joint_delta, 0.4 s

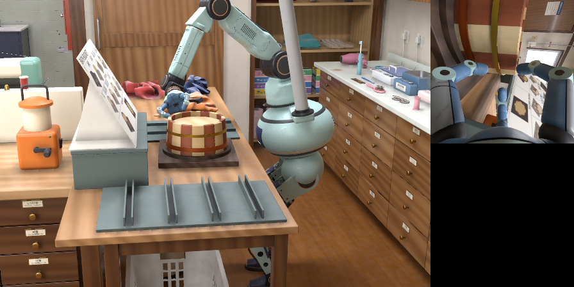R joints -26 34 108 95 65 -122, 358 447 112, -15 95 -27, 45 31 84, 54, tips 0 -35 136, 30 17 136, -30 17 136. Torso joints 180. Base. Camera 241 2423 633, -1 -95 -30, -100 1 0

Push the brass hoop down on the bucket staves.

R491500503513492498501t500500500i500500500m500500500 B500500500
